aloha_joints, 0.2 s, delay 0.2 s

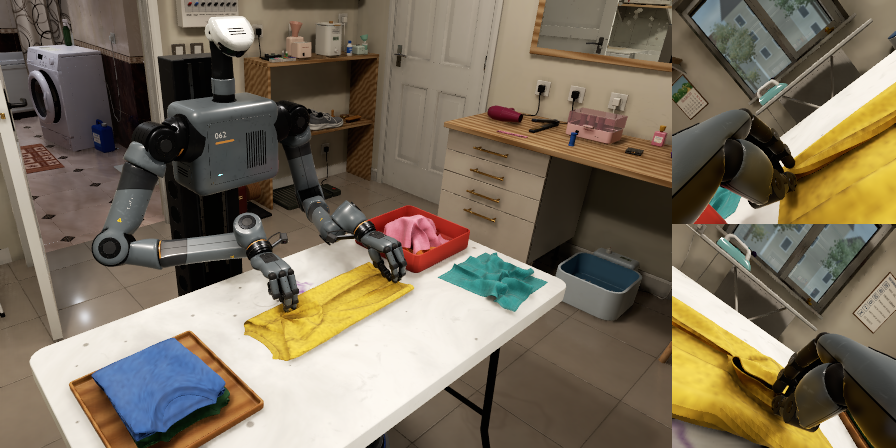R joints 4 38 -47 122 -33 -72 76, 519 -147 36, 46 -9 -88, 86 -18 47, 1, tips 17 40 122, 24 57 124, 6 57 123, -13 41 61. L joints -1 17 -27 110 -30 -43 47, 594 148 30, 54 0 -84, -84 0 -54, 4, tips 17 -39 122, 25 -59 124, 6 -58 124, -13 -41 61. Torso joints 538. Base. Camera 1312 -777 735, -64 63 -43, 69 72 4
[-0.019, 0.289, -0.478, 1.916, -0.525, -0.757, 0.824, 0.04, 0.017, -0.039, 0.122, 0.025, -0.059, 0.124, 0.006, -0.058, 0.124, -0.013, -0.041, 0.061, 0.072, 0.663, -0.816, 2.137, -0.584, -1.253, 1.326, 0.01, 0.017, 0.040, 0.122, 0.024, 0.057, 0.124, 0.006, 0.057, 0.123, -0.013, 0.041, 0.061, 0.538, 0.000, 0.000, 0.000]

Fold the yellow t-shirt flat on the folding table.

[-0.033, 0.291, -0.482, 1.935, -0.528, -0.764, 0.821, 0.22, 0.017, -0.027, 0.124, 0.025, -0.067, 0.125, 0.006, -0.067, 0.125, -0.013, -0.040, 0.065, 0.063, 0.665, -0.818, 2.158, -0.589, -1.265, 1.319, 0.21, 0.017, 0.027, 0.124, 0.026, 0.067, 0.125, 0.006, 0.067, 0.124, -0.013, 0.040, 0.067, 0.538, 0.000, 0.000, 0.000]
